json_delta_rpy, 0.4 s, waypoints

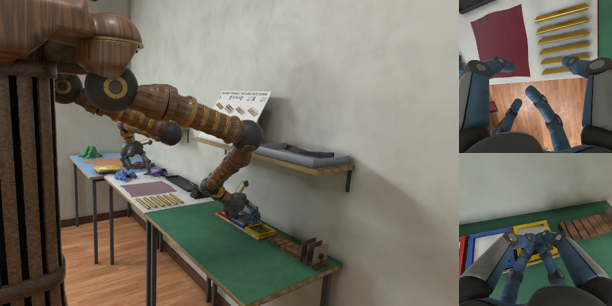R 805 -89 73, 74 -34 -59, -66 -55 -51, 2, tips 0 -11 178, 12 0 178, 0 11 178, -11 0 178. L 543 629 195, 30 17 -94, 49 -87 0, 123, tips 0 83 179, 70 0 179, 0 -60 179, 13 0 156. Base. Camera -209 -1042 627, 65 74 -17, 76 -65 5

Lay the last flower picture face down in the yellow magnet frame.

{"right": {"position": {"x": -0.3, "y": 0.3, "z": -2.9}, "rotation": {"roll": -1.8, "pitch": 0.3, "yaw": 1.6}, "grip": 0.00, "thumb": {"thumb_x": 0.0, "thumb_y": 11.7, "thumb_z": -7.4}, "index": {"index_x": -11.2, "index_y": 2.0, "index_z": -6.2}, "middle": {"middle_x": -1.7, "middle_y": -17.8, "middle_z": -11.0}, "ring": {"ring_x": 18.1, "ring_y": -3.8, "ring_z": -11.1}}, "left": {"position": {"x": 0.2, "y": 0.2, "z": -0.3}, "thumb": {"thumb_x": 0.0, "thumb_y": 0.0, "thumb_z": 0.1}, "index": {"index_x": 0.1, "index_y": 0.0, "index_z": -0.1}, "middle": {"middle_x": 0.0, "middle_y": 0.1, "middle_z": -0.1}, "ring": {"ring_x": 0.2, "ring_y": 0.0, "ring_z": -0.3}}, "base": {"forward": 0.1, "left": 0.1, "turn_left": 0.0}}
